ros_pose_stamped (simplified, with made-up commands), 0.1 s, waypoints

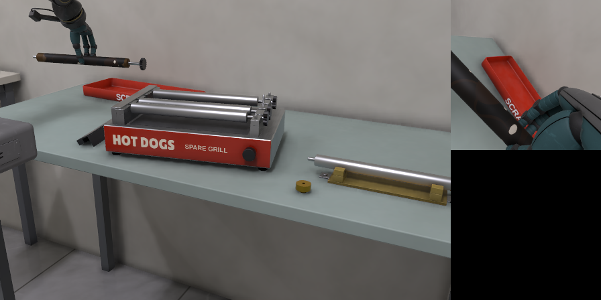R 496 43 173, 5 1 -100, 98 21 5, 19, tips 13 23 104, 18 55 105, 4 55 105. Base. Camera -467 -830 398, 84 39 -36, 43 -90 1
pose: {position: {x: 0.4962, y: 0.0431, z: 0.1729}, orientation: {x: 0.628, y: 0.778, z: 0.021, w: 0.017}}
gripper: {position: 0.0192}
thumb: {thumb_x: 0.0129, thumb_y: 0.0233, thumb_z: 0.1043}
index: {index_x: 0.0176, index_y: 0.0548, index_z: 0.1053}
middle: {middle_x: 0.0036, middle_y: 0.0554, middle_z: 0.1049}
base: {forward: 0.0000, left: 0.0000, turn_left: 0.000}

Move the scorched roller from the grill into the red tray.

pose: {position: {x: 0.4962, y: 0.0426, z: 0.1741}, orientation: {x: 0.626, y: 0.779, z: 0.022, w: 0.018}}
gripper: {position: 0.0044}
thumb: {thumb_x: 0.0149, thumb_y: 0.0444, thumb_z: 0.0972}
index: {index_x: 0.0170, index_y: 0.0410, index_z: 0.1004}
middle: {middle_x: 0.0039, middle_y: 0.0491, middle_z: 0.1030}
base: {forward: 0.0006, left: 0.0065, turn_left: 0.000}
